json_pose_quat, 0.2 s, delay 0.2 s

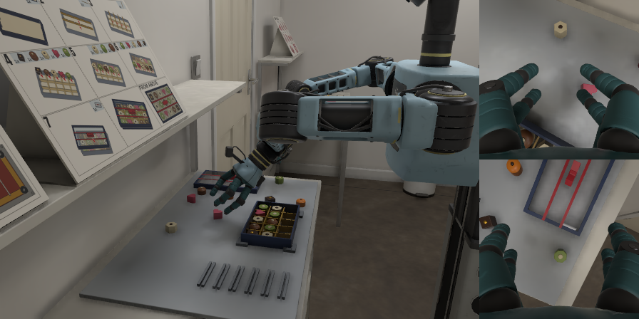R 462 -315 944, 38 18 -91, 42 -91 0, 112, tips 19 -66 131, 19 66 131, -19 66 131, -19 -66 131. L 532 21 907, 62 31 -72, 44 -90 -1, 48, tips 19 32 131, 19 -32 131, -19 -32 131, -19 32 131. Base. Camera 250 999 1364, 22 -92 -32, -97 -23 1
{"right": {"position": [0.462, -0.315, 0.944], "rotation": [0.047, -0.953, -0.210, -0.211], "gripper": 0.112, "thumb": [0.019, -0.066, 0.131], "index": [0.019, 0.066, 0.131], "middle": [-0.019, 0.066, 0.131], "ring": [-0.019, -0.066, 0.131]}, "left": {"position": [0.532, 0.021, 0.907], "rotation": [0.090, -0.903, -0.208, -0.364], "gripper": 0.048, "thumb": [0.019, 0.032, 0.131], "index": [0.019, -0.032, 0.131], "middle": [-0.019, -0.032, 0.131], "ring": [-0.019, 0.032, 0.131]}, "base": [0.000, 0.000, 0.000]}

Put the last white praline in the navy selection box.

{"left": {"position": [0.630, 0.068, 0.903], "rotation": [0.088, -0.908, -0.229, -0.340], "ring": [-0.019, 0.031, 0.131]}}
